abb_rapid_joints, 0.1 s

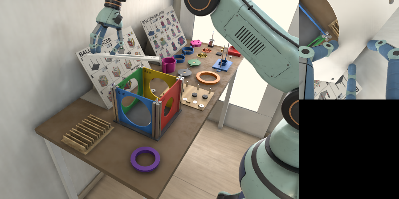R joints 11 45 44 29 89 -39, 634 -3 342, 1 46 -89, 90 39 21, 61, tips 0 -30 147, 33 27 148, -32 27 148. Torso joints 280. Base. Camera 101 562 690, 41 -68 -60, -86 -51 0
MoveAbsJ [10.8,44.6,44.4,28.5,88.6,-38.6], vmax, fine, tool0;
g_MoveTo 60.8;
Set_thumb [0.0,-30.4,147.1];
Set_index [33.2,27.4,148.3];
Set_middle [-32.1,26.8,148.4];
Set_torso [280.0];
Set_base [0.0,0.0,0.0];

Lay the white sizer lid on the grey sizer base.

MoveAbsJ [10.2,42.7,49.0,21.8,84.3,-32.6], vmax, fine, tool0;
g_MoveTo 45.8;
Set_thumb [0.0,-10.3,139.5];
Set_index [29.1,14.4,146.8];
Set_middle [-28.8,13.6,147.0];
Set_base [0.0,-0.2,0.0];
